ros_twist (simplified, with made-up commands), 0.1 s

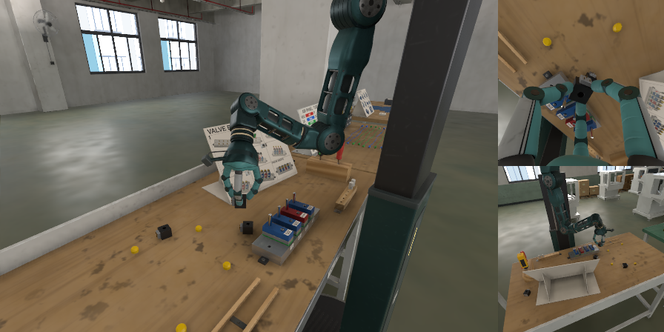R 206 297 149, 2 0 -100, 59 -81 1, 32, tips 0 -22 152, 24 14 152, -20 12 152. Base. Camera -230 731 493, 63 -68 -38, -73 -68 1

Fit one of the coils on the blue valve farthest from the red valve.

twist: {linear: {x: -0.196, y: -0.151, z: 0.022}, angular: {x: 0.03, y: -0.13, z: -1.67}}
gripper: {position: 0.017}
thumb: {thumb_x: 0.000, thumb_y: 0.000, thumb_z: 0.000}
index: {index_x: 0.000, index_y: 0.000, index_z: 0.000}
middle: {middle_x: 0.000, middle_y: 0.000, middle_z: 0.000}
cmd_vel: {linear: {x: 0.000, y: 0.000}, angular: {z: 0.00}}
